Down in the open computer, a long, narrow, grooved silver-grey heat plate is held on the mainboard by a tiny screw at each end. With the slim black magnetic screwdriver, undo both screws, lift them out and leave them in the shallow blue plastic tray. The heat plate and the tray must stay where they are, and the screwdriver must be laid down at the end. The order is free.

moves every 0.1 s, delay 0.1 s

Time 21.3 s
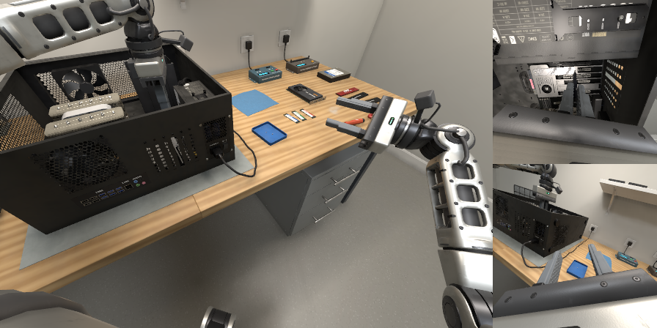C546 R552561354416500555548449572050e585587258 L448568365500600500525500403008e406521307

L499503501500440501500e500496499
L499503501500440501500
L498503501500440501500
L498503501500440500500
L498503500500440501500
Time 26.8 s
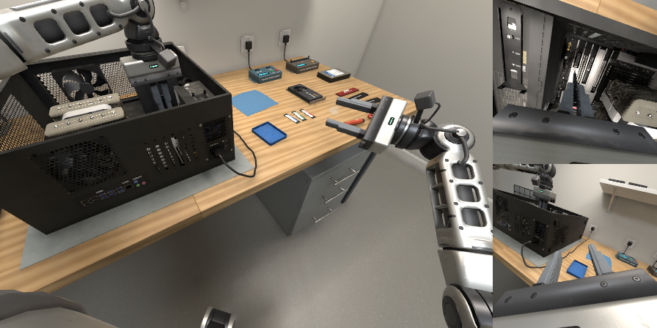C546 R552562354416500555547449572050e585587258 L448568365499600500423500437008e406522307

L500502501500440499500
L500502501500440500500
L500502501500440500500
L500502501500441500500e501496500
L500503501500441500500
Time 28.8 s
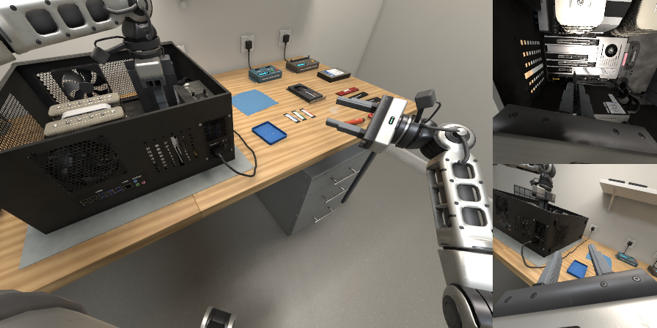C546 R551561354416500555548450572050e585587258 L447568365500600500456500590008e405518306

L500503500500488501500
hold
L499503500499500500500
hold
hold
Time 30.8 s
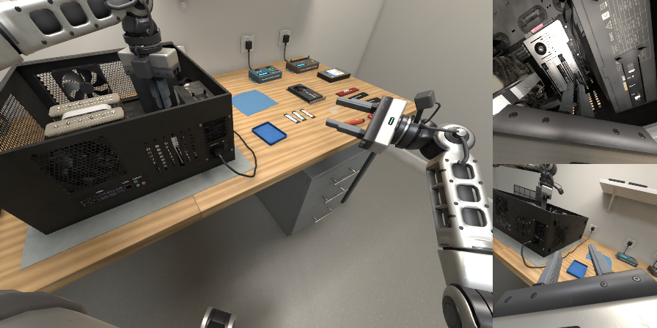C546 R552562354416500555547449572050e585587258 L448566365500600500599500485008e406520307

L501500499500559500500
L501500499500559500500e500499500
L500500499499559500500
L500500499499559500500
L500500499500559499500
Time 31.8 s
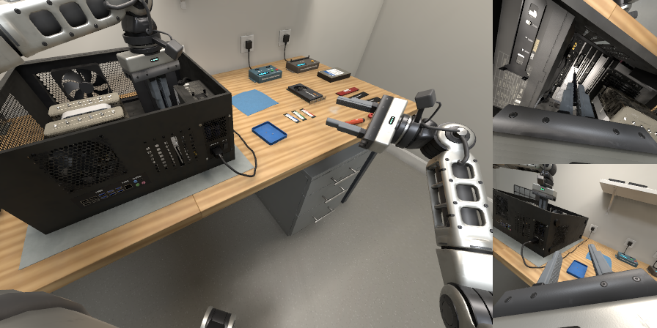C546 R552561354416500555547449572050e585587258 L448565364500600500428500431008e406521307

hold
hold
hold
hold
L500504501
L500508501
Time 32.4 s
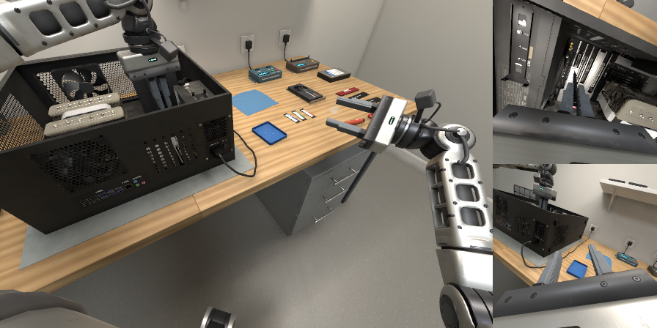C546 R552561354416500555547449572050e585587258 L448565364500600500421500439008e406521307

L499508500
L499506500500496500500
L500503500500477500500
L501503501500456500500
L501503501500445500500
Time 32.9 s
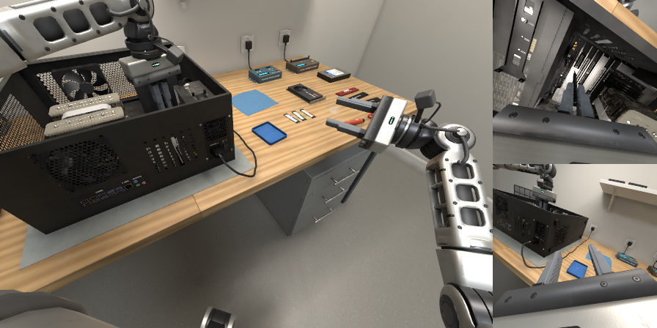C546 R552561354416500555547449572050e585587258 L448568365500600500438500422008e406522307

L501503501500443500500
L500503502500443500500e500496499
L500503502500443500500
L500503502500443500500
L499503501501443500500
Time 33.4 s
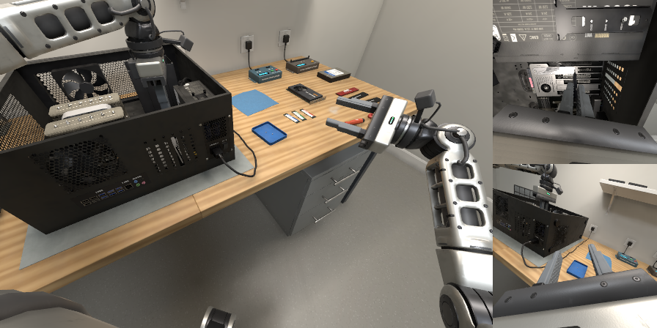C546 R552561354416500555547449572050e585588258 L448568365500600499539500408008e407521307

L499503501501443500500
L499503501501443500500
L499503502500443500500
L499503501500443500500
L499503501501443500500e499496499
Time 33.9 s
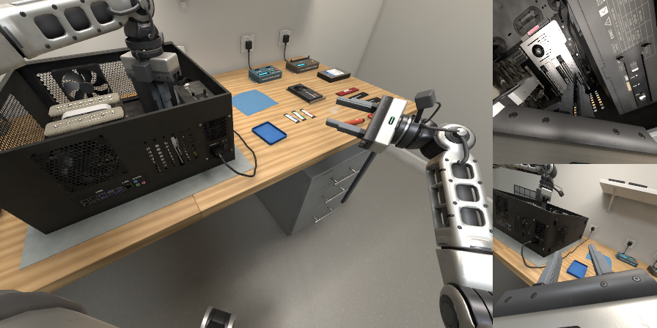C546 R551561354416500555547449572050e585588258 L448568366500600499599500490008e407521307

L498503500501443501500
L498503500500443500500
L498503500500443500500
L499503500500443501500
L499503499500443501500
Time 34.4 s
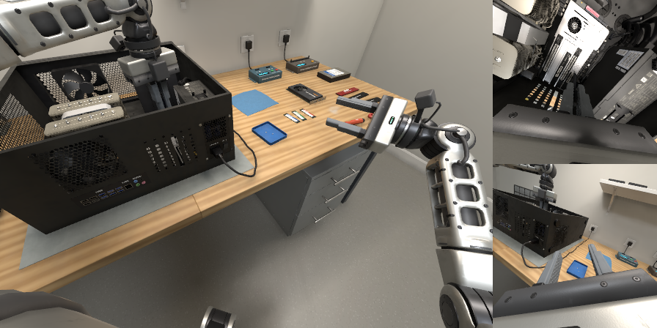C546 R552561354416500555547449572050e585587258 L447568366500600500565500576008e406520307

L499503499500443501500
L499503499500447500500
L500503500500467500500
L500503500500488500500
hold
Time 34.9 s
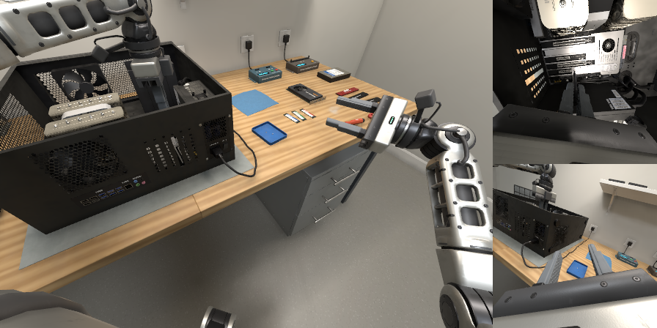C546 R552561354416500555547449572050e585587258 L447568365500600500478500598008e406520306

hold
hold
L500498500
L500493500500504500500
L500492501500525500500e502493500
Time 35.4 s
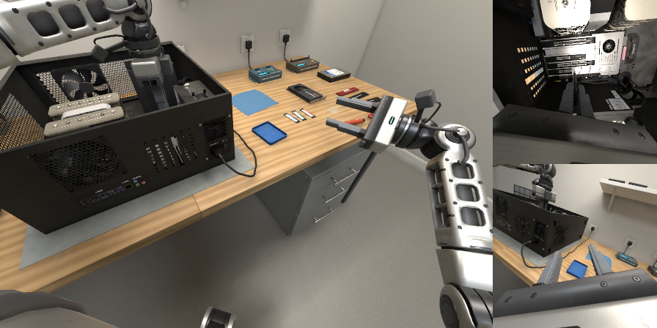C546 R552561354416500555547450572050e585587258 L447567365500600500478500598008e406519306

L500496501500547500500
L500499501500556500500
L500500501500558500500
L501500501500559500500
L501500501500559500500
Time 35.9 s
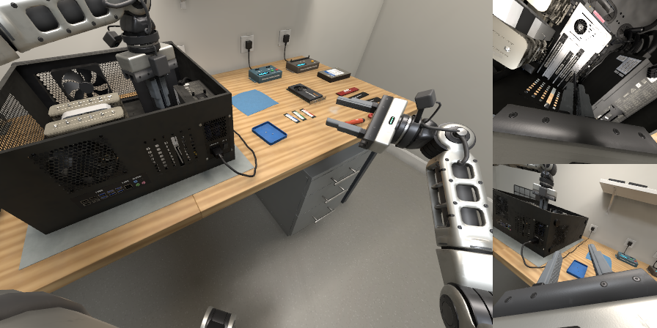C546 R552561354416500555547449572050e585587258 L447565365500600500555500583008e406519307

L501500501500559500500
L501500501500559500500
L501500500500559500500e500500500
L501500500500559500500
L501500500500559499500
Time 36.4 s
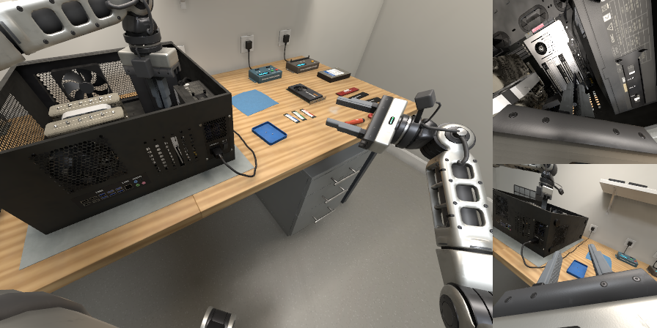C546 R552561354416500555547449572050e585588258 L448566366499600500597501475008e407520307

L501500499500559499500
L501500499500559500500
L501500499500559500500e500497499
L501500499500559500500
L500500499500559500500
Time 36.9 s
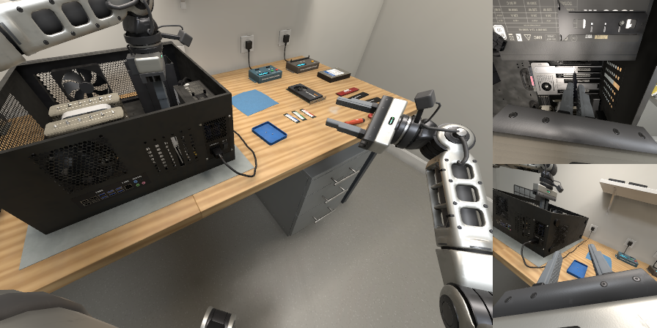C546 R551561354416500555548450572050e585587258 L448565365500600500520500402008e407520307

L499500499500559500500
L499500499500559500500
L499500499500558500500
L500500499499556500500
L500500499499547500500
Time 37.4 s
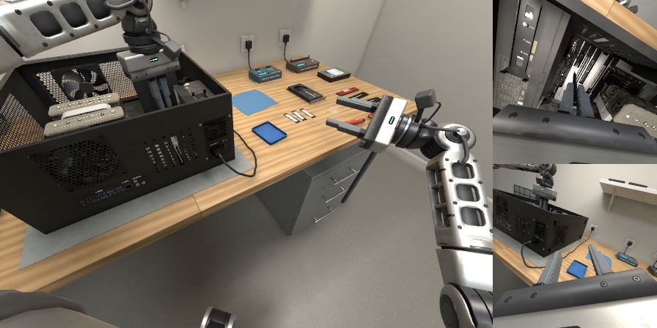C546 R551561354416500555547449572050e585587258 L448565365500600500428500431008e406521307

L500500500500534500500
L499500500500518500500
L499500500500506500500
L500500500
hold
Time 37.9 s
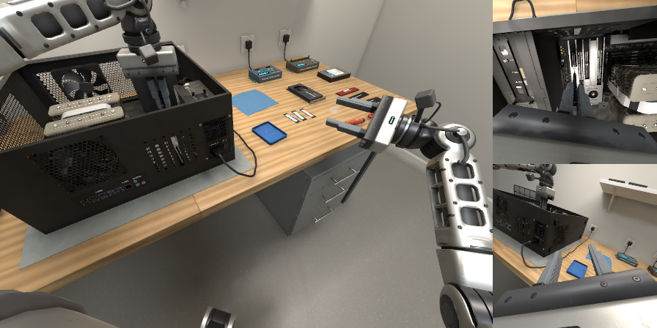C546 R552561354416500555547449572050e585587258 L448565365500600500403500478008e406522307

hold
L500503499
L500507499
L500507499
L500505500500496500500
L501503500500476500500e501497501
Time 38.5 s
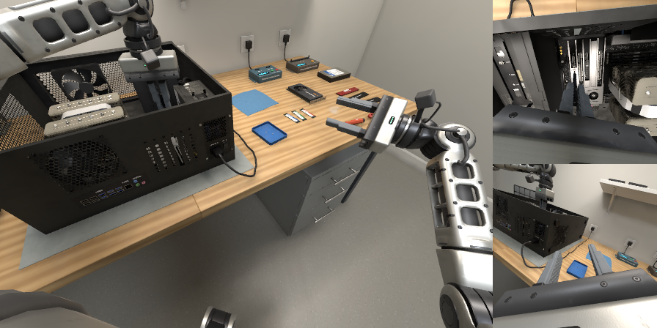C546 R552561354416500555547449572050e585587258 L448567364500600500403500477008e406523307

L501503501500455500500
L502503501500445500500
L501504502500443500500
L501504502500443500500
L501503502500443500500
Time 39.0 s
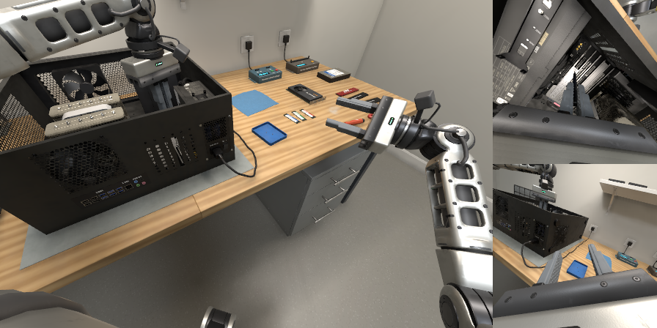C546 R552562354416500555548449572050e584588258 L448568365500600500456499410008e406522307

L500504502501443500500e500498500
L500504502501443500500e499498499
L499504502500442500500e500497499
L499504502500442500500e500498499
L499504502501443500500
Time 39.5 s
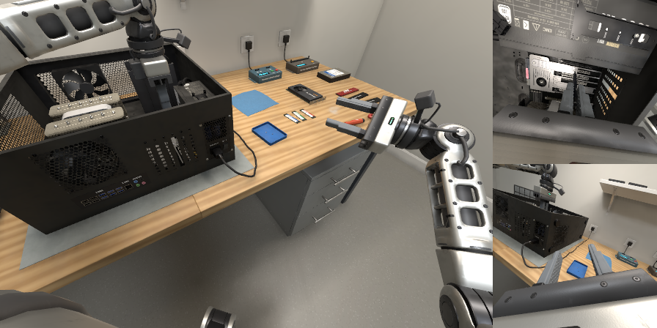C546 R551561354416500555548450572050e584587258 L448567366500600500558500419008e407521308

L499504502501443500500
L498504501500443500500
L498504501500443500500
L498504500500442500500
L498504500500442500500
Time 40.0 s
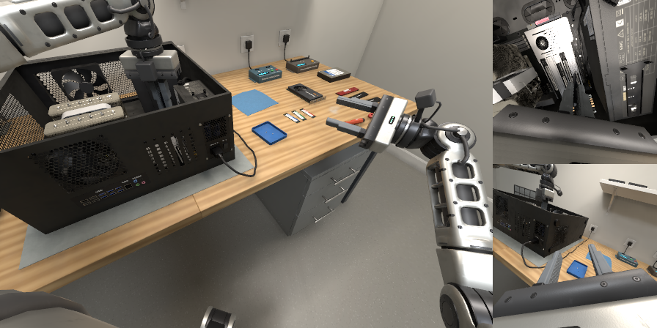C546 R551561354416500555547449572050e585587258 L448567366500600500599500512008e407520307

L498504500500443500500
L498504499500443500500e498498499
L499504499500442501500e498497498
L499504499500442501500e499498499
L499504499500443500500e499498499
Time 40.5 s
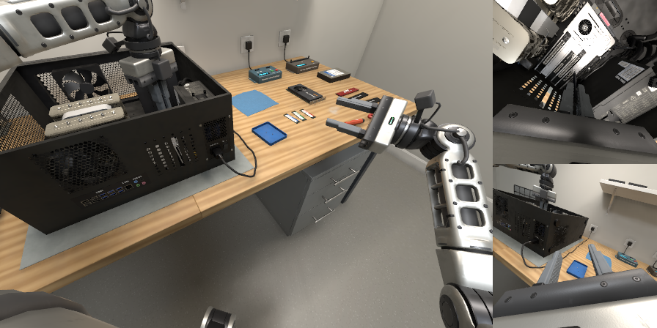C546 R552561354416500555547449572050e585588258 L447568366500600500536500593008e406520307

L499504499500443500500
L500504499500443500500
L501504499500447500500
L500504499500466500500
hold
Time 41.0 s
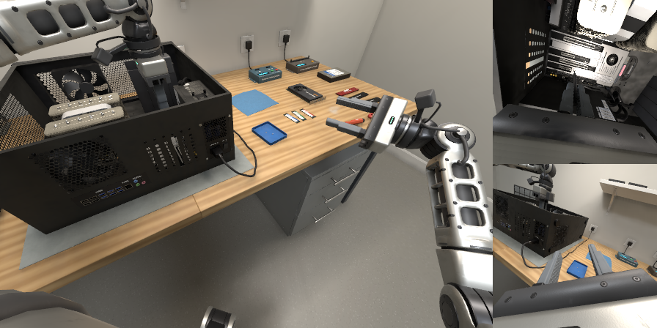C546 R551561354416500555547449572050e585587258 L447567365499600500446500584008e406519306

hold
hold
L500498500
L500493500499504500500
L500492501500524500500
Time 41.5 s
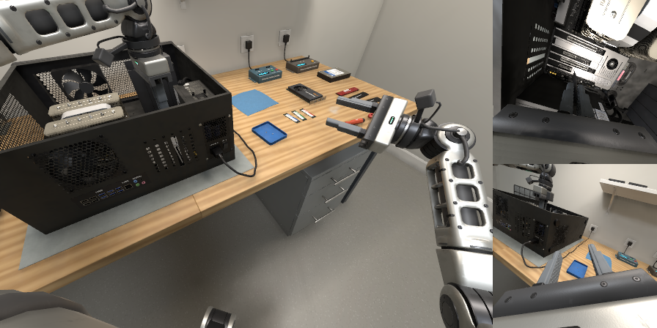C546 R552561354416500555547449572050e585587258 L447567364499600500437500578008e406519306

L500496501500546500500
L499500502500557500500
L500500502500559500500
L501500502500559500500e501498500
L501500501500559500500
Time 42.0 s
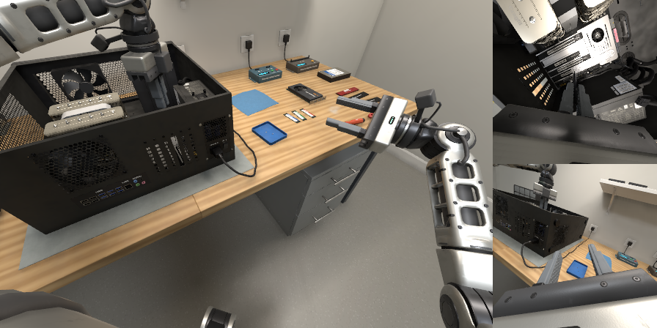C546 R552561354416500555547449572050e585587258 L447565365499600500524500597008e406519307

L501500501500558500500
L501500501500558500500
L501500501500559500500
L501500501500559500500
L502500500500559500500
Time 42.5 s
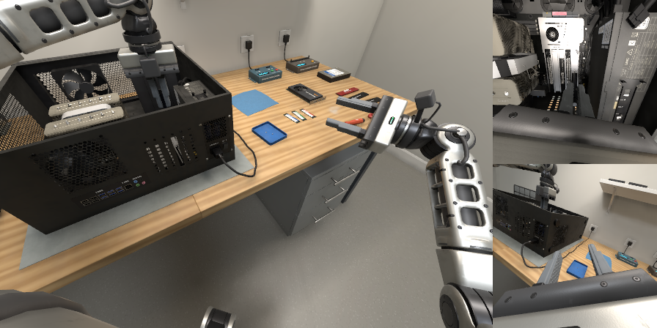C546 R552561354416500555547449572050e585587258 L448565366500600500598500521008e407520307

L502500499500559500500
L501500499500559500500e500498500
L501500499499559500500
L501500499499559500500
L501500499500559500500
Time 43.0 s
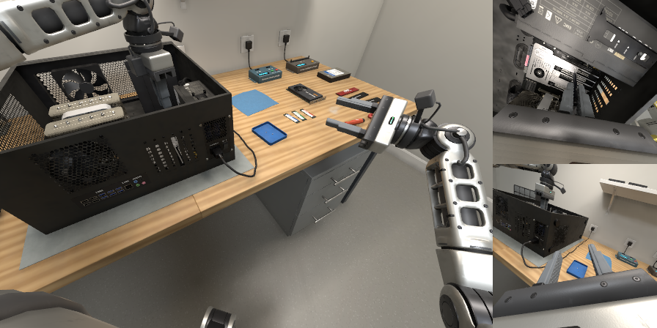C546 R552561354416500555547449572050e585587258 L448565365500600500561500421008e407520307

L500500499500559499500
L500500498500559499500
L500500498500559500500
L499500498500557500500e499497499
L499500499500546500500
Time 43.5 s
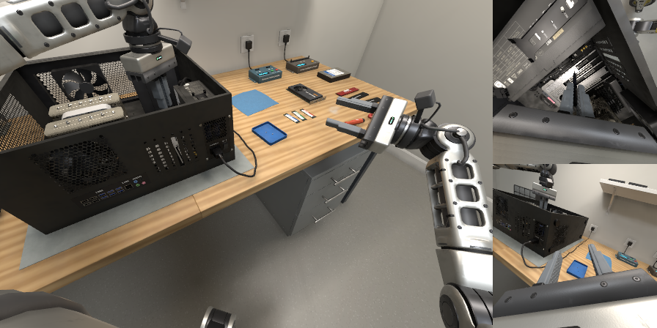C546 R552561354416500555547449572050e585587258 L449565365500600500455500411008e406522307

L500500500500533500500
L500500500500518500500
L500500500500506500500
hold
hold
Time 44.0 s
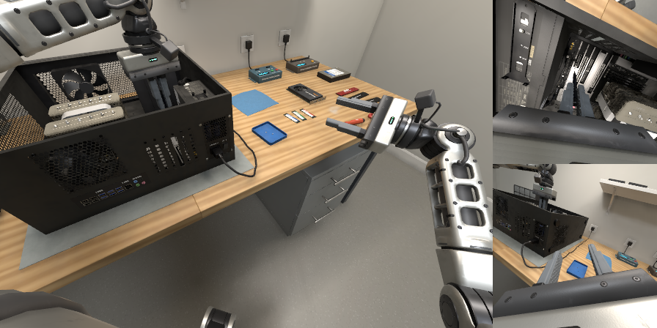C546 R551561354416500555547449572050e585587258 L448565364500600500423500437008e406521307

L500500500500500500500
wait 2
L500504500
L500507499
L500507499
L500505500500497500500
L500503501500477500500
L501503502500455500500
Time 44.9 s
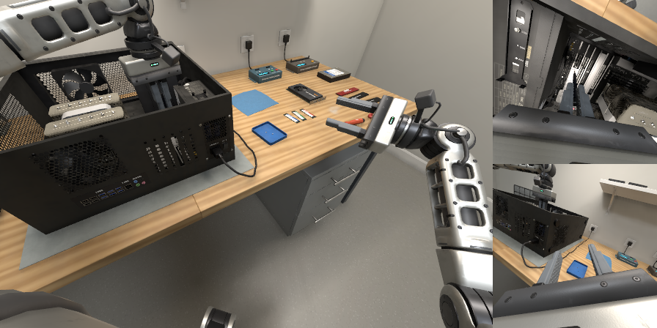C546 R552561354416500555547449572050e585588258 L448567364500600500424500435008e406522307

L501503502500446500500
L500503502500444500500
L500503502500443500500
L500503502500443500500
L499503502500444500500e501498501
